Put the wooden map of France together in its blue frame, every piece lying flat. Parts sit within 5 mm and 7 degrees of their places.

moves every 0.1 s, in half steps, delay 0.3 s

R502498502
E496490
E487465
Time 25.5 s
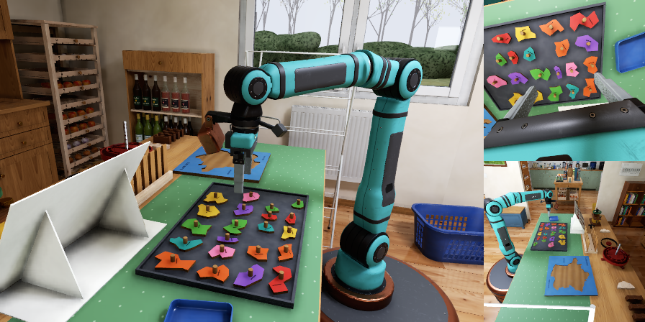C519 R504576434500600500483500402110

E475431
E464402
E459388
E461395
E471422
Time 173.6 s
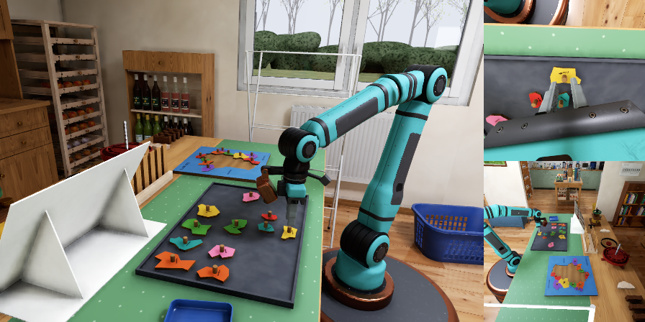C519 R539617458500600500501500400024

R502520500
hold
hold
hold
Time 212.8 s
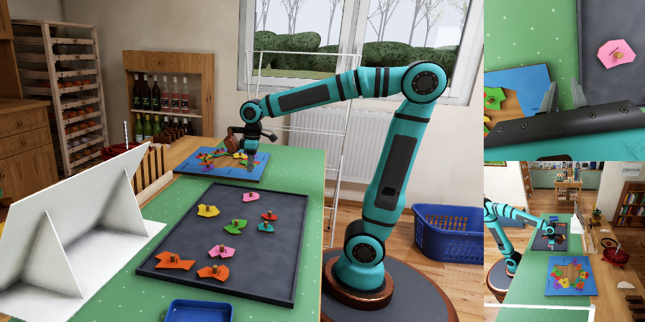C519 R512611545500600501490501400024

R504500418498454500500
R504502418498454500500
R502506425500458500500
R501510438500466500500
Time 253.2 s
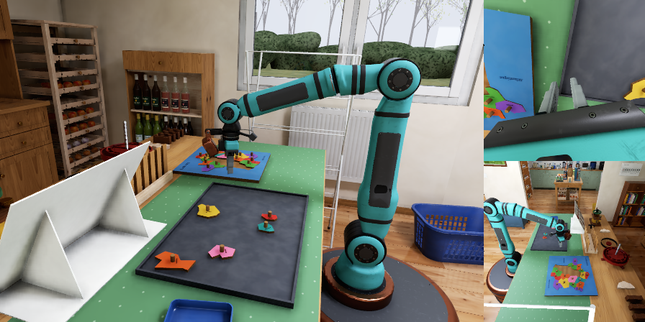C519 R492611537500600500518500402024

R496498360498478501500
R492498362498478499500
R486498362498478499500
R482500362498478499500
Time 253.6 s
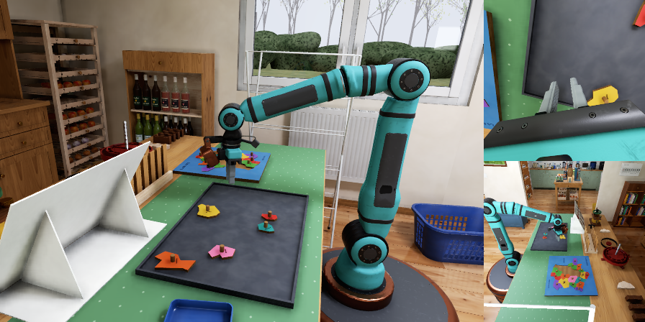C519 R493611513500600501531501405024

R476498362497478501500
R471498363497478501500
R465498364497478501500
R460498364498478499500
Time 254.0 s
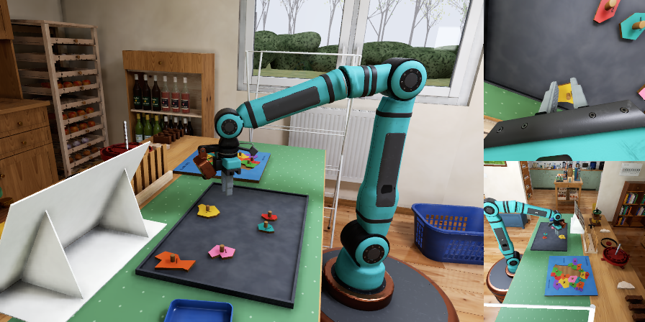C519 R491611489500600501543501410024

R456498367498478499500
R451498369498478499500
R447498372499478502500
R442498373499478502500
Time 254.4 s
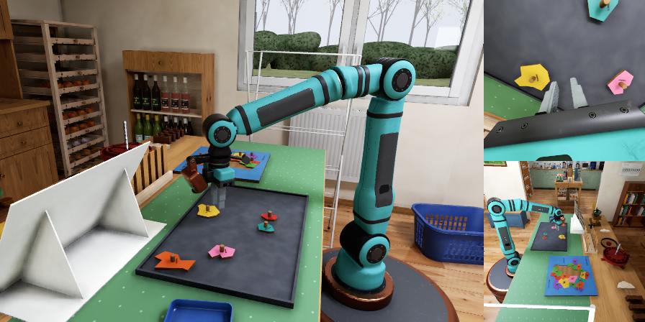C519 R485611466500600501555500417024

R438498375499478502500
R435500379498478499500
R439502391499478499500
R446504409497478500500
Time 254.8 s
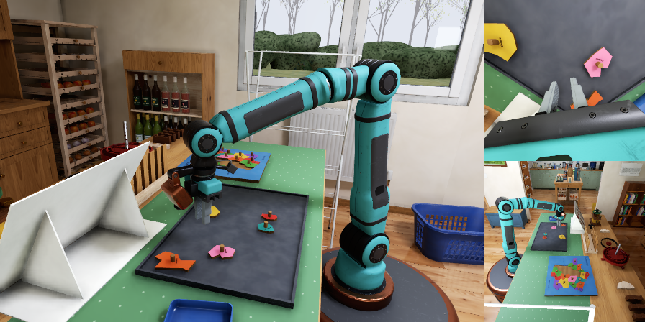C519 R475611443500600501566501425024

R459508431499482501500
R470512452499486501500
R481514469498490501500
R490516485
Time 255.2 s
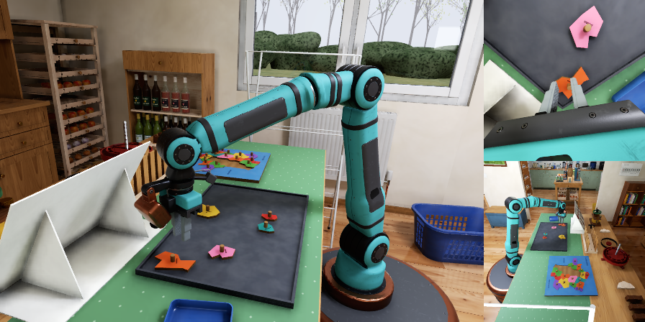C519 R465612425500600501575500434024

R497514492
R500512497
R502506499500500500500
R501500502
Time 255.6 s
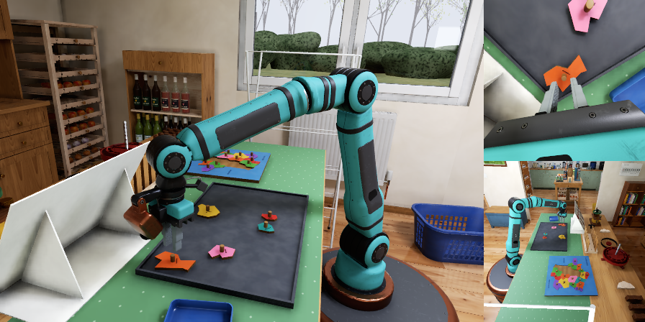C519 R461615419500600500579500439024

hold
hold
hold
hold
R504496505
